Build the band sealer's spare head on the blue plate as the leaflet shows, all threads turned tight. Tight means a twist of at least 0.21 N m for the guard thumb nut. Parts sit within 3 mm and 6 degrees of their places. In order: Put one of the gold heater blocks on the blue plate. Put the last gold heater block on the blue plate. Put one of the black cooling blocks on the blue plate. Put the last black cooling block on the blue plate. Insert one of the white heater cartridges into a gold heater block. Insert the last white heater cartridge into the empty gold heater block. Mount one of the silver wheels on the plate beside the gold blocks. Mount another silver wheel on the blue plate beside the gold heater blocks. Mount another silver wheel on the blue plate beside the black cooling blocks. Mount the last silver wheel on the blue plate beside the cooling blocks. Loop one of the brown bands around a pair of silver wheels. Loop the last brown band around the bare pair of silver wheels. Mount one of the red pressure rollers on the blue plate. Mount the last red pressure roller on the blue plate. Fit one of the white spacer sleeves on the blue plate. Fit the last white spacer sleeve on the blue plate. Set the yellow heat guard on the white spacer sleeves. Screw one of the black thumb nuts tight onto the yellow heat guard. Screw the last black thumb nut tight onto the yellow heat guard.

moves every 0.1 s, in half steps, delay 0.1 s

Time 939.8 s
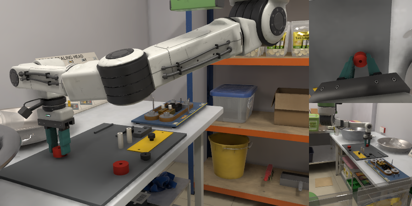C513 R431581450500600500411500545036e489520391

R557472581
R566478595
R570480601e477496544
R571482604
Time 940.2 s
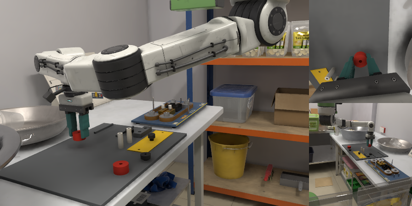C513 R443576467500600500411500545036e486519395

R572482602500500500500
R572484602
R571484604e476496577
R571486604
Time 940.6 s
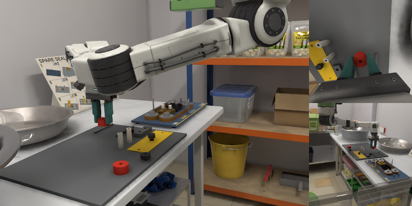C513 R459572490500600500410500545036e481519408

R571486604
R572486602
R572486602e491492598
R571486604e497490605
